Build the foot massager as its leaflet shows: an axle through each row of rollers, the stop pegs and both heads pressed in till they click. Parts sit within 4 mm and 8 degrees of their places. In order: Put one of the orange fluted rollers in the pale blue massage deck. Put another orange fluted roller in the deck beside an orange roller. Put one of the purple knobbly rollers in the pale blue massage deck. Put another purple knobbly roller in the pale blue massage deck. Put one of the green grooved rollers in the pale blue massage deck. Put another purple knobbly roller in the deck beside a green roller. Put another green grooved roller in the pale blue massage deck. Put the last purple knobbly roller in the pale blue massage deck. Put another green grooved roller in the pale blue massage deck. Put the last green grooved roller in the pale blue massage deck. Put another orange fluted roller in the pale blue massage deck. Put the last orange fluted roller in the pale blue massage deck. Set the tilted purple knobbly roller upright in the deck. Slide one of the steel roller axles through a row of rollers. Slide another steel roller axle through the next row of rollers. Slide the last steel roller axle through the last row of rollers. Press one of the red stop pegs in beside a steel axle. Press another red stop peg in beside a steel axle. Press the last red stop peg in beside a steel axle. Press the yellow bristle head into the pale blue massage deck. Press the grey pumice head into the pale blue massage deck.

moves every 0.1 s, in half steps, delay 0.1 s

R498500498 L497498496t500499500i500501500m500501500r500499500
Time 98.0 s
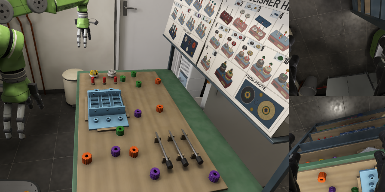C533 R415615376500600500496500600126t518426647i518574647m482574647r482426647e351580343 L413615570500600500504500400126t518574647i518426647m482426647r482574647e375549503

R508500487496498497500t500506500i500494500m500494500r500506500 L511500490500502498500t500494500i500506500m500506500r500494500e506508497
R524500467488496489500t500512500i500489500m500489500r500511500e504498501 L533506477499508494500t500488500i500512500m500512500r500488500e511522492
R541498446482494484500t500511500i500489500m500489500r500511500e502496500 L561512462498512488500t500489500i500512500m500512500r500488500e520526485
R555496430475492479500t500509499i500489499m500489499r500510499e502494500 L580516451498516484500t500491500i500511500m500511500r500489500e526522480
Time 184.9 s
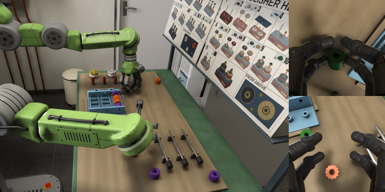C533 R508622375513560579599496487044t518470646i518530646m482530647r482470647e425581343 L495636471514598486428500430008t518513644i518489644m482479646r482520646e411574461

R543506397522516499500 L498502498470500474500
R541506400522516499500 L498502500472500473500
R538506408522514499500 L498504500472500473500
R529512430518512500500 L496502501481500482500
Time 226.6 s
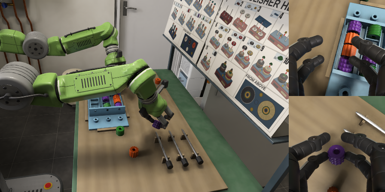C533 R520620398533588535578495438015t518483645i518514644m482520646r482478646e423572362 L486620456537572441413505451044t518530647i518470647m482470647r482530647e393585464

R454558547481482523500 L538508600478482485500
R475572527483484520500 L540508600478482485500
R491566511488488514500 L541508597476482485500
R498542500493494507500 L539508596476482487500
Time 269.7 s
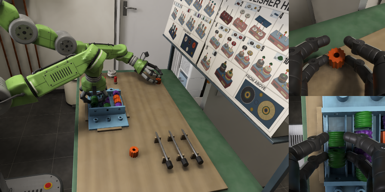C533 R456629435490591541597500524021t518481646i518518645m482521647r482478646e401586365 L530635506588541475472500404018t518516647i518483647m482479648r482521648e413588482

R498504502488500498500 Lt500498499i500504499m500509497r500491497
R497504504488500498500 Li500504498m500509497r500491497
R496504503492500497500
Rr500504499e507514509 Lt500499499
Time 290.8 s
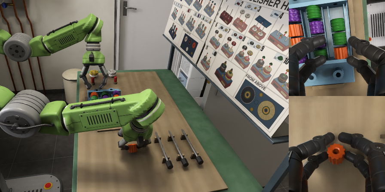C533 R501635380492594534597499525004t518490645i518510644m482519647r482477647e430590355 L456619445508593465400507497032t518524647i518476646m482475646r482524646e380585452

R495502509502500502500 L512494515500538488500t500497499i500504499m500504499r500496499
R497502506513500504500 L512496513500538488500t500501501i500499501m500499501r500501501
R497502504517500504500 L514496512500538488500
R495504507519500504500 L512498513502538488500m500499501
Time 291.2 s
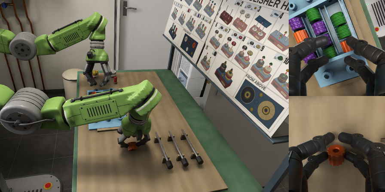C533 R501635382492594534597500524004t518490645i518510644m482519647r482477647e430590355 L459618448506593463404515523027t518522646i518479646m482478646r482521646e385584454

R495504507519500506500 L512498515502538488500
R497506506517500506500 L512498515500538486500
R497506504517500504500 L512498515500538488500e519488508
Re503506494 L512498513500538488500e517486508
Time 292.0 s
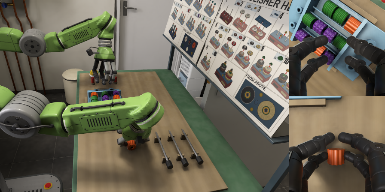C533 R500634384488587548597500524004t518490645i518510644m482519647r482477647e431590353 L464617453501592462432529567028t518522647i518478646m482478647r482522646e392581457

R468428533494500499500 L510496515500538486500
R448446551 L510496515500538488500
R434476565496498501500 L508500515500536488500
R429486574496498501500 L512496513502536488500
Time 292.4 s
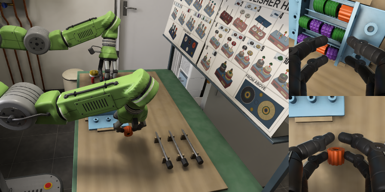C533 R493622391489589544597500524004t518490645i518510644m482519647r482477647e423586357 L467618457499593462458534584028t518522647i518478646m482478647r482522646e396579459

R429490574496500501500 L512498513502538486500
R429492574496500501500 L512498513500538486500
R427492574496500501500 L512498515500538488500
R427490574496498501500 L512498515500538488500
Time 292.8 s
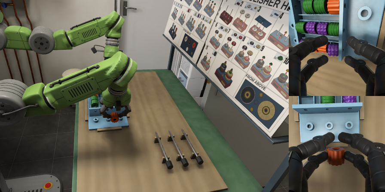C533 R479620406490591541597500524004t518490645i518510644m482519647r482478647e413587361 L470617460498593463485537592028t518522647i518478646m482478647r482522646e401578461

R427490572496498501500 L512498513502538488500
R429492572496500499500e468510516 L512498513502538486500
R431496570 L512498513500538486500
R445508554498500500500 L510498513500538488500
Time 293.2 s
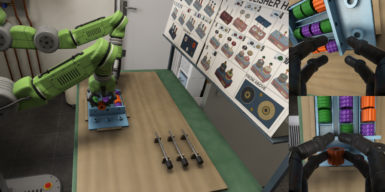C533 R464619421491592538597499524004t518490645i518510644m482519647r482478647e405589364 L473618463496593464514536592028t518522647i518478646m482478647r482522646e404578462

R464518535498498500500 L512496513500538488500
R482518515 L512498513502536488500
L512498513502536486500
L512498511502538486500
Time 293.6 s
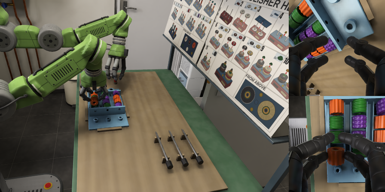C533 R458621428491593536597500525004t518490645i518510644m482519647r482478647e403590365 L475617466494594466541533585028t518522647i518478646m482478647r482522646e408576464

L512496513500538488500
L510498513500538488500
L510498513500538488500
L512498513502538486500
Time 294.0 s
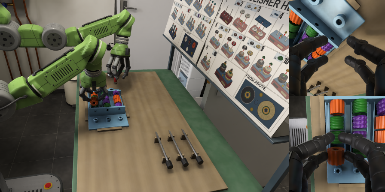C533 R458621428491593536597500525004t518490645i518510644m482519647r482478647e403590365 L478617468494594468565529570028t518522647i518478646m482478647r482522646e411575465

L512498513502538486500
L512498513500538488500
L512496511500538488500
L512496511502536488500
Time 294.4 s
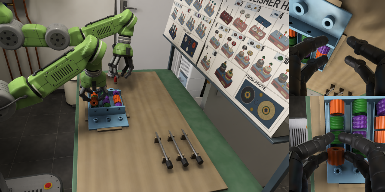C533 R458621428491593537597500525004t518490645i518510644m482519647r482478647e403590365 L481617471493595470584522549028t518522647i518478646m482478647r482522646e414575466

L510498513502536486500
L510498513500538486500
L510498513500538488500
L512498513500538488500
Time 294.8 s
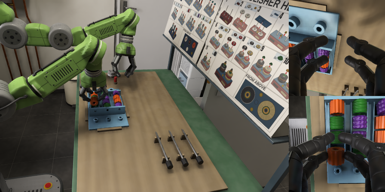C533 R458621428491593537597500525004t518490645i518510644m482519647r482478647e403590365 L484617474494596472596513525028t518522647i518478646m482478647r482522646e417575468

L512498513502538488500
L510498513502538486500
L510500511500536488500
L507506509501530490500
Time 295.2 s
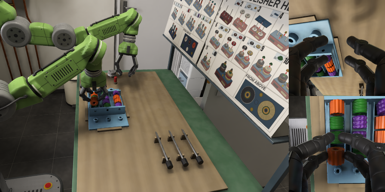C533 R458621428491593537597500525004t518490645i518510644m482519647r482478647e403590365 L487617477495596474600505498028t518522647i518478646m482478647r482522646e419576469

L505508507501522492500
L503506504501512494500
hold
L498498498
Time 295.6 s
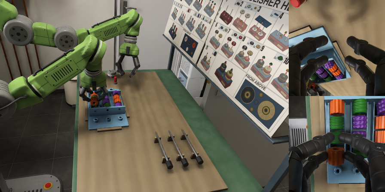C533 R458621428491593537597500525004t518490645i518510644m482519647r482478647e403590365 L488619479496597475599500485028t518522647i518478646m482478647r482522646e420578469

hold
hold
hold
R500500498 L497498496
R502500498 L497498494
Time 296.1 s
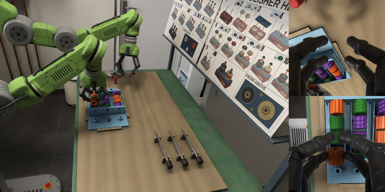C533 R458621428491593537597500525004t518490645i518510644m482519647r482478647e403590365 L488619479496597475599500485028t518522647i518478646m482478647r482522646e420578469

hold
hold
R498498498
hold
R496502503494502499500i500501500m500490496r500510497
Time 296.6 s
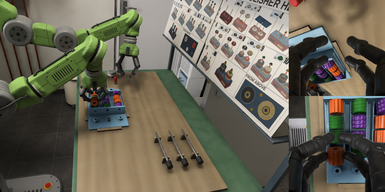C533 R458621427491593537597500525004t518490645i518510644m482519647r482478647e403590365 L488619478496597475599500485028t518522647i518478646m482478647r482522646e420578469

R497508508485502496500t500499501i500502501m500491497r500509498
R497512510483500496500
R499518504m500492498r500508498
R500520498t500499500
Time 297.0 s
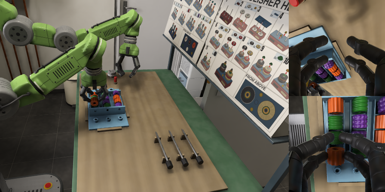C533 R458623429493596529597500524007t518489645i518511645m482518647r482477647e404590368 L488619478496597475599500485028t518522647i518478646m482478647r482522646e420578469

R499520492i500501500
R499518492
R499518492502500500500m500493498
R499514496506500501500i500501500
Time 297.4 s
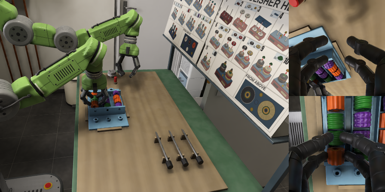C533 R458627428492596528597500524008t518488645i518512645m482519647r482477647e404591367 L488619478496597475599500485028t518522647i518478646m482478647r482522646e420578469

R499514496508500501500
R499510496508500501500r500508498
hold
hold
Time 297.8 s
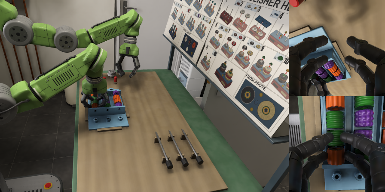C533 R459630428492594533597500524009t518488645i518513645m482519647r482477647e403594365 L488619478496597475599500485028t518522647i518478646m482478647r482522646e420578469

hold
Rt500498501i500501501m500494498r500507498 L500494514
Rt500493501i500506501m500499499r500503499 L502492530e513482518
Rt500488501i500511502m500505499r500498499e502500502 L504490548e514468526
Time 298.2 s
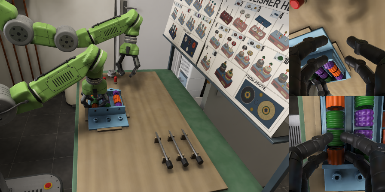C533 R459630428492594533597500524013t518486646i518514645m482519647r482477647e402594365 L488618481496597475599500485028t518522647i518478646m482478647r482522646e421577471

Rt500488500i500512501m500507499r500496499 L503492554e516468530
R498498498t500492500m500507499 L502498548e514476526
R498490500 L502506532
R498468500498500500500 L500504516
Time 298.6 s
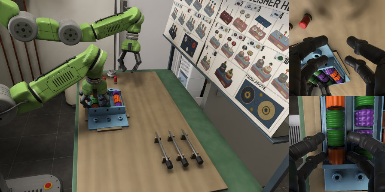C533 R458630428492594533597500524036t518474646i518526646m482526646r482474646e402593365 L490618491496597474599500485028t518522647i518478646m482478647r482522646e422572476

R501448504494500499500m500501500
R516442530490500497500
R534450560485500496500t500498500i500502500m500501500r500499500 L497498496500500500500
R549468582485500496500
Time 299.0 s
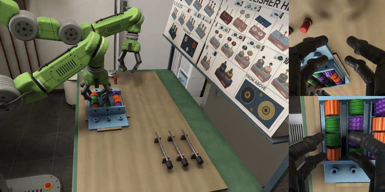C533 R462620434493596527597500524037t518473646i518526646m482527646r482473646e409586372 L490619491496597475599500485028t518522647i518478646m482478647r482522646e422572476

R555484592487500496500
R555494594489500495500e566464584
R550496586489500495500e560466583 Le502500502
R535502564
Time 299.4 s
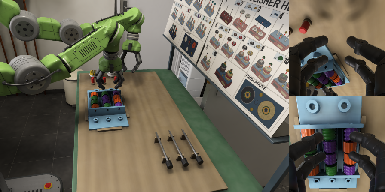C533 R473618452494598517597501525040t518472646i518528646m482528646r482472646e423577389 L490619492496597474599500485028t518522647i518478646m482478647r482522646e422573476

R521506540496500497500
R508510515
hold
hold
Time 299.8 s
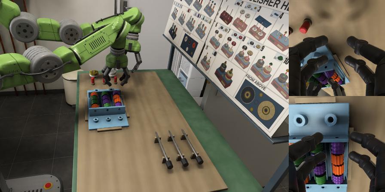C533 R476620458495599515597501525040t518472646i518528646m482528646r482472646e426575395 L490619492496597474599500485028t518522647i518478646m482478647r482522646e422572476

hold
R500498498
hold
R500504498t500501500i500498500m500499500r500502500
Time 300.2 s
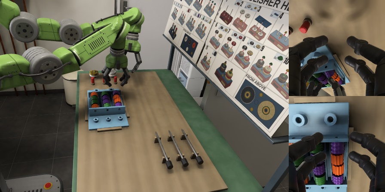C533 R477620458496599515597500525040t518472646i518528646m482528646r482472646e426575394 L490619492496597474599500485028t518522647i518478646m482478647r482522646e422572476

R498518498500502498500t500503499i500495499m500495499r500505499
R498528498t500501500i500499500m500499500r500501500
R498534498t500503499i500495499m500495499r500504499
R500534498t500500501i500501501m500501501r500499501
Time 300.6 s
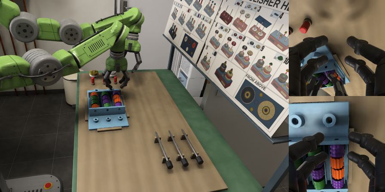C533 R477625458496599515597500524035t518474646i518525646m482525646r482475646e425578394 L490619492496597474599500485028t518522647i518478646m482478647r482522646e422572476

R499532496t500502500i500496500m500497500r500503500
R499524496t500500501i500499501m500500501r500500501
R497516496t500506500i500493500m500494500r500506500
R498508498t500511500i500495500m500490500r500509500
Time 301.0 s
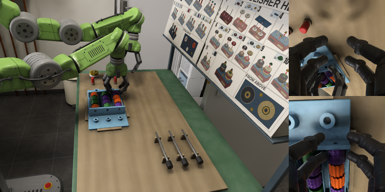C533 R477630458496599515597500524030t518476646i518522647m482523646r482477647e425580394 L490619492496597474599500485028t518522647i518478646m482478647r482522646e422572476

Ri500495500m500494500r500505500
Rt500504500i500495500m500501500r500499500
Ri500499500m500497499r500503499
Rt500501499i500496498m500492498r500508498
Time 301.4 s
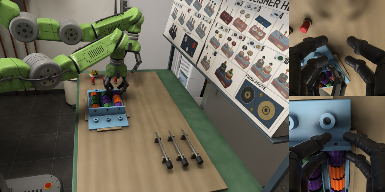C533 R477631458497599515597500524016t518484646i518516647m482522647r482478647e425580394 L490619492496597474599500485028t518522647i518478646m482478647r482522646e423572476

hold
hold
Ri500499500
Rm500493498
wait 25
R496494497504498501500
R496490497508498503500t500502499i500497499m500490497r500510497
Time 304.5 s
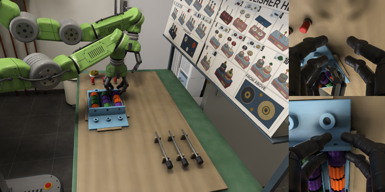C533 R477631458497599515597500524012t518486645i518514645m482521647r482478647e425580394 L490619492496597474599500485028t518522647i518478646m482478647r482522646e423572476

R497486494521500505500r500511497
R499484492531500508500t500502500i500497499m500489497
R501484490538500509500
R501486490536500509500t500501500
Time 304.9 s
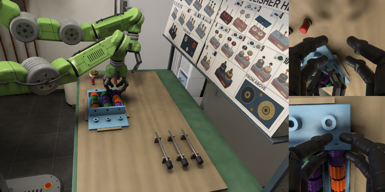C533 R476628458493596527597500524008t518488645i518511644m482521647r482479647e424583389 L490619492496597474599500485028t518522647i518478646m482478647r482522646e423572476

R499492494523500505500
R497496496508500503500
hold
hold
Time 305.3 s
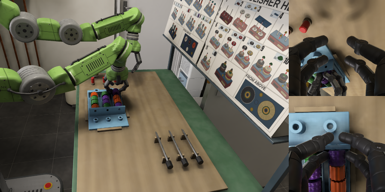C533 R476627457489590543597500524006t518488645i518511644m482521647r482479647e423586383 L490619491496597474599500485028t518522647i518478646m482478647r482522646e423572476

hold
R500498498
hold
hold
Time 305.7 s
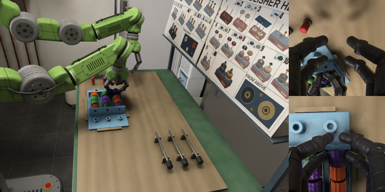C533 R477627457489590543597500524006t518488645i518511644m482521647r482479647e424586384 L490619492496597474599500485028t518522647i518478646m482478647r482522646e423572476

hold
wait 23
R497502496506500501500m500490497r500510497
R499504496510500501500t500499500i500501500m500491497r500509497
R499510496508500501500
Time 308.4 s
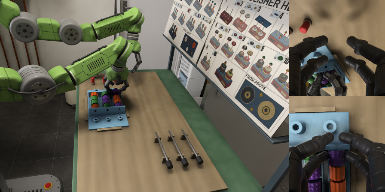C533 R477627457489589544597500525006t518488645i518511644m482521647r482479647e423586383 L490619492496597474599500485028t518522647i518478646m482478647r482522646e423572476

R500510498t500498501i500502501m500492498r500508498
R498512498
R497510496
R497506496i500501500m500493498r500508498
